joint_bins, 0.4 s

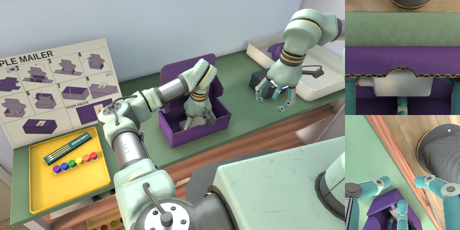R joints 111 49 -97 124 -109 109 90, 393 -213 176, 0 0 -100, -64 77 0, 45, tips 0 -31 147, 26 15 147, -26 15 147. L joints 72 13 -75 95 -152 127 162, 479 8 24, 0 0 -100, -64 77 0, 74, tips 0 44 147, 37 -20 146, -42 -24 147. Torso joints 315. Base. Camera -33 234 665, 67 -18 -73, -26 -97 0

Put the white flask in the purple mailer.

128 128 128 128 128 128 128 81 128 128 128 128 128 128 128 128 128 128 128 128 129 128 128 128 166 128 134 128 133 125 128 123 125 128 128 128 128 128
